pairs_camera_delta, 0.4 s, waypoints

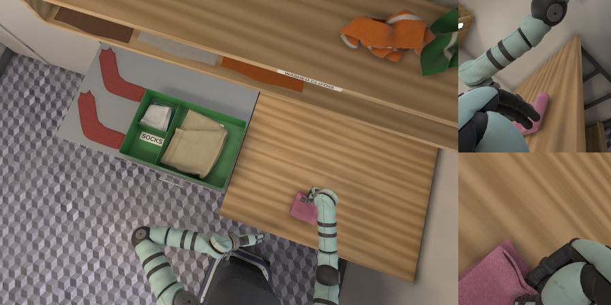R 373 220 1243, -16 60 79, 32 -72 61, 4, tips 13 27 106, 18 45 105, 3 43 106. L 110 369 1144, 37 13 92, -91 25 33, 52, tips 12 -7 105, 18 -72 105, 3 -72 105. Base. Camera 2073, 0 -21 -98

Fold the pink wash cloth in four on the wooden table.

R: position x=+0 y=+0 z=+0 rotation rx=+0.7 ry=+0.0 rz=-0.1 grip=+17 thumb thumb_x=+0 thumb_y=-5 thumb_z=+0 index index_x=+0 index_y=+11 index_z=+0 middle middle_x=+0 middle_y=+12 middle_z=+0 | L: position x=+0 y=+1 z=+0 grip=+1 thumb thumb_x=+0 thumb_y=+0 thumb_z=+0 index index_x=+0 index_y=+1 index_z=+0 middle middle_x=+0 middle_y=+1 middle_z=+0
